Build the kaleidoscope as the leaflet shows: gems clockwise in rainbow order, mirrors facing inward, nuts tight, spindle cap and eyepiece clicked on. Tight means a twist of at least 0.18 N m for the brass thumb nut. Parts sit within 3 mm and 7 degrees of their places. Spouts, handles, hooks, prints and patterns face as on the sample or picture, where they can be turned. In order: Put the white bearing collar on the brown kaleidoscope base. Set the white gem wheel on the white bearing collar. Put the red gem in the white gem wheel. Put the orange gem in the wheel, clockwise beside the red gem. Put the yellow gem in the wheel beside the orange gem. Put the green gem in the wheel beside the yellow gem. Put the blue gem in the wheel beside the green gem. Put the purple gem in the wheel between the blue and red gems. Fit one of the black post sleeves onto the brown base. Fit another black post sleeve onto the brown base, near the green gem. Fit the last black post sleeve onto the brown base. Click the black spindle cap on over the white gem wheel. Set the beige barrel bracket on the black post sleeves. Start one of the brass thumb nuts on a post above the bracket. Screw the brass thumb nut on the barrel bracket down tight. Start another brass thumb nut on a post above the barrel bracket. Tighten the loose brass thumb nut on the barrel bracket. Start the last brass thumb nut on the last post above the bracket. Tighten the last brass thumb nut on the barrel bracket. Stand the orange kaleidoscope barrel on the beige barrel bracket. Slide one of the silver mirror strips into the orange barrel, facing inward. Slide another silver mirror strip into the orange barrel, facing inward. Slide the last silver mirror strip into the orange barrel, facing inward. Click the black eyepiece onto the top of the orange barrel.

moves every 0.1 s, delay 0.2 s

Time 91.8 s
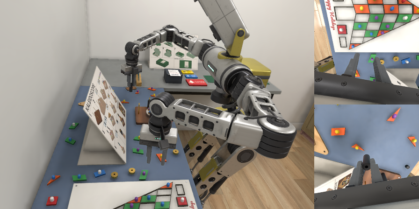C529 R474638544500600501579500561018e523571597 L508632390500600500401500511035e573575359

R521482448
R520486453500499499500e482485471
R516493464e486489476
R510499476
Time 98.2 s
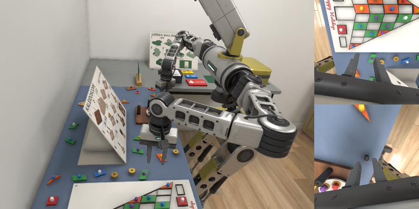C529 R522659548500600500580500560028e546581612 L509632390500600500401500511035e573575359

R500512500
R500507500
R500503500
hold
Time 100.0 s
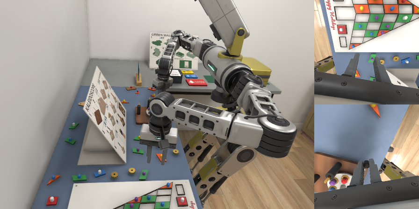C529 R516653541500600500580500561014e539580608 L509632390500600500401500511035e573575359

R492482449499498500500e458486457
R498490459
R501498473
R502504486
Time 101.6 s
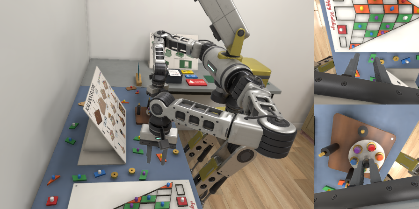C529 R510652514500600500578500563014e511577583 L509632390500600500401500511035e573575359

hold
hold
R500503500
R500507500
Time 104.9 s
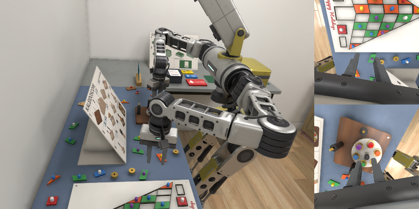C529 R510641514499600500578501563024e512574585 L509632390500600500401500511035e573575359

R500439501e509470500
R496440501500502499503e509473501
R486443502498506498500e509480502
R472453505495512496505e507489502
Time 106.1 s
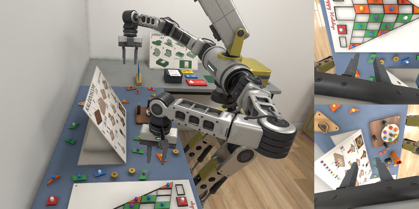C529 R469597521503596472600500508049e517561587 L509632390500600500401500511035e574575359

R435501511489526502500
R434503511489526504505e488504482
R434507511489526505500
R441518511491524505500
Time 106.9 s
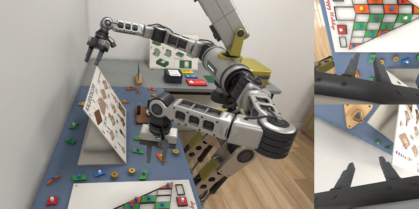C529 R420606530469583453583500444060e507569574 L509632390500600500401500511035e574576359

R500564500
R501562500
R500559500
R500552500
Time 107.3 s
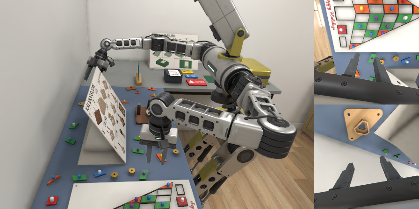C529 R418634531466582454581500441063e506582575 L509632390500600500401500511035e574576359

R500538500
R500524500
R500514500
R500508500
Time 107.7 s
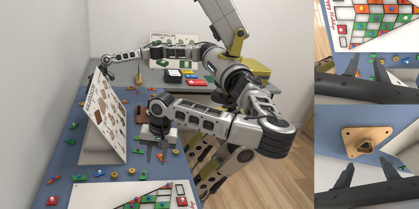C529 R418653531466582454581500441063e506593572 L508632390500600500401500511035e574576359

hold
hold
hold
R501507500
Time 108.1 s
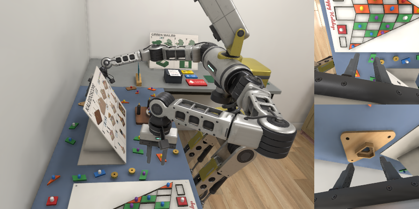C529 R418656531466582454581500441063e506595570 L509632390500600500401500511035e574576359

R501514500
R500516500
R500513500
R500509500
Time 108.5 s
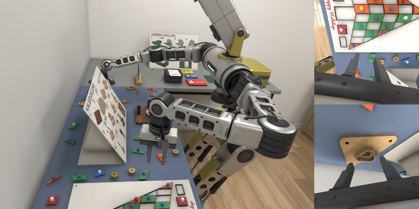C529 R419660531466582454581500441063e506596570 L509632390500600500401500511035e574576359

R500505500
R500503500
hold
hold
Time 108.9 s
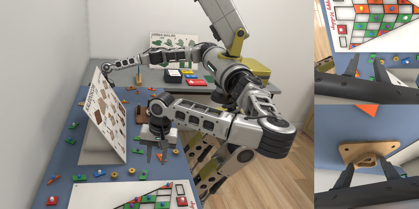C529 R419663531466582454581500441063e506599568 L509632390500600500401500511035e573576359

R500500500500500500481
hold
hold
hold
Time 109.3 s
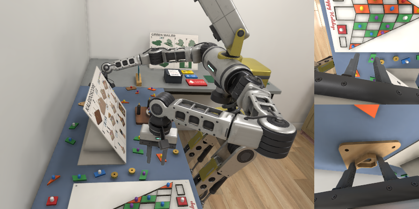C529 R419664531466582454581500441048e506599568 L509632390500600500401500511035e573576359

hold
R500500500500500500495
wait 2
R500490500
R500478500
R500464500
R500454500
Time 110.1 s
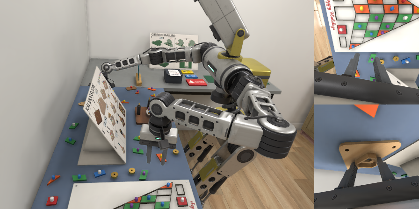C529 R419662531466582454581500441048e506598568 L508632390500600500401500511035e574576359

R500445500e500468512
R500439500
R500437500
R501438500
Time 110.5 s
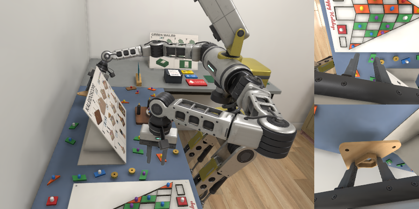C529 R419643531466582454581501441048e506588574 L508632390500600500401500511035e574575359

R501438500
R503438499500498500500
R515443495500489500500
R531452490499478500500
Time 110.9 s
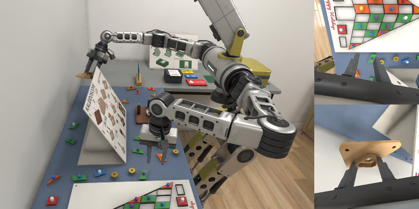C529 R419616531466582454581500441048e507575576 L508632390500600500401500511035e573575359

R546470486499468499500
R557487484500461499500
R562497483500457500500
R564500485500456500500e506502510
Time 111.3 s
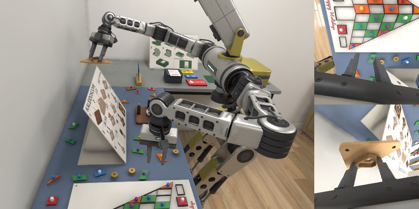C529 R431596527481582446594500467048e509567577 L509632390500600500401500511035e573575359

R564501486500456499500
R564501486500456499500
R563501487500456499500
R562504488500457499500
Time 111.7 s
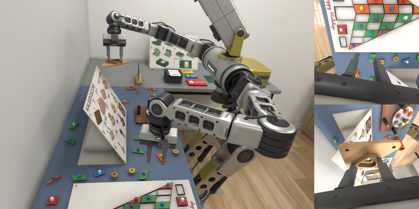C529 R458595520516582446596501530048e511568581 L509632390500600500401500511035e573575359

R558515489500459499500
R551528491500464499500e495511495
R533545494499476499500e498516500
R516557497499488499500
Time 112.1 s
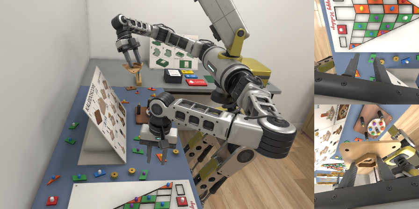C529 R484597515545583466560500580048e510571580 L509632390500600500401500511035e573575359

R506560499
R502556499500499500500
R500543500
R500530500
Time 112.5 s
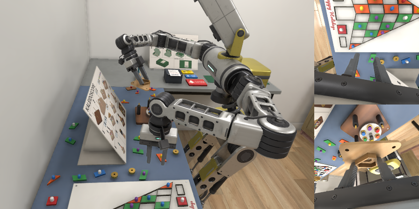C529 R493619513553582477539500592048e510579581 L508632390500600500401500511035e573576359

R500517500
R500509500
R500504500
hold
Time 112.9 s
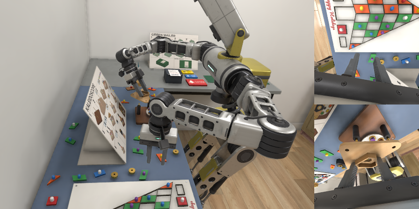C529 R493633513553582478539500592048e510586581 L508632390500600500401500511035e574576359

hold
hold
R507504499
R515509499
R520514499
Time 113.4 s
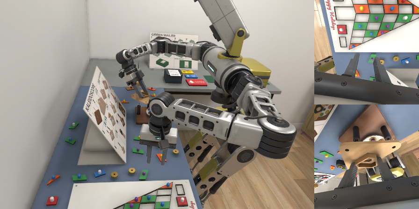C529 R493634513553582477539500592048e510586581 L509632390500600500401500511035e574576359

R519516498
R512515498
R504512500
R501511500e500500500
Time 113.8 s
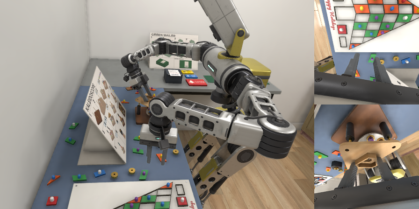C529 R501640512553582478539500592048e512589584 L509632390500600500401500511035e574576359

R500511500e500500500
R500509500
R500507500
R499504500
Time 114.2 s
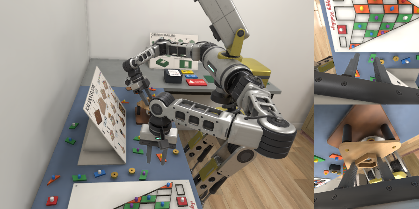C529 R502645512553582477539500592048e512590584 L509632390500600500401500511035e574576359

hold
hold
R500501500500500500510
R500501500500500500508
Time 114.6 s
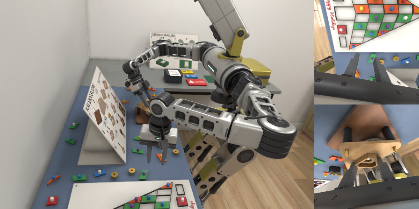C529 R502647512553582477539500592048e512591584 L509632390500600500401500511035e574576359

hold
hold
R500498500 L499501500
R500490500 L492505503
